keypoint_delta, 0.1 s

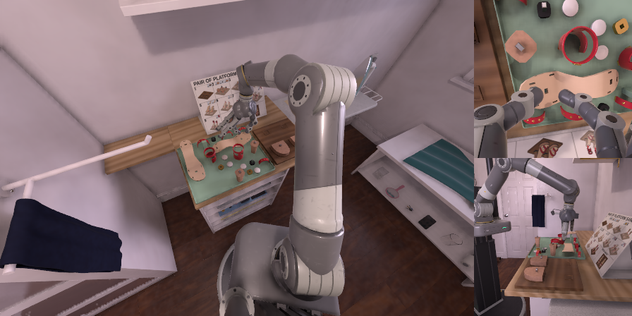R 29 634 616, -5 99 -13, -96 -9 -28, 20, tips 0 -26 176, 30 124 157, 0 18 178, -30 123 159. Camera 757, 0 82 57, 100 0 0

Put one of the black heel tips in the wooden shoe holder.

R445510515495499493507500499t500505499i500498501m500496498r500500500
